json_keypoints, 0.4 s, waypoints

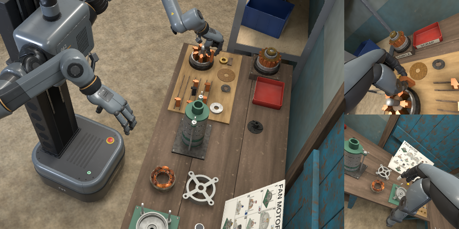R 478 -288 1184, 0 0 -100, 100 0 0, 96, tips 17 -13 122, 29 106 123, 6 107 125, -18 107 121. L 596 362 956, 2 1 -100, -79 -61 -2, 2, tips 16 -32 123, 24 -57 125, 6 -45 64, -14 -43 56. Base. Camera 879 -875 2143, -21 56 -80, 91 41 5
{"right": {"points": [478.3, -288.4, 1304.0, 420.1, -288.3, 1184.1, 536.1, -288.2, 1183.9], "thumb": [16.8, -12.7, 121.9], "index": [29.1, 105.9, 123.5], "middle": [5.6, 107.0, 124.6], "ring": [-18.0, 106.8, 121.1]}, "left": {"points": [594.2, 361.5, 1076.1, 587.8, 355.5, 956.0, 605.1, 369.0, 956.4], "thumb": [16.1, -32.4, 123.3], "index": [24.4, -57.1, 124.9], "middle": [5.6, -44.7, 63.8], "ring": [-13.6, -42.7, 56.3]}, "base": [0.0, 0.0, 0.000]}

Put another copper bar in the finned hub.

{"right": {"points": [477.9, -288.4, 1303.9, 419.9, -288.4, 1184.0, 535.9, -288.4, 1183.9]}, "left": {"points": [579.6, 409.8, 1075.6, 572.0, 407.5, 955.4, 592.0, 408.9, 955.8], "thumb": [18.1, -40.9, 121.2], "index": [23.4, -48.1, 121.7], "middle": [5.6, -44.8, 63.7], "ring": [-13.5, -42.8, 56.2]}}
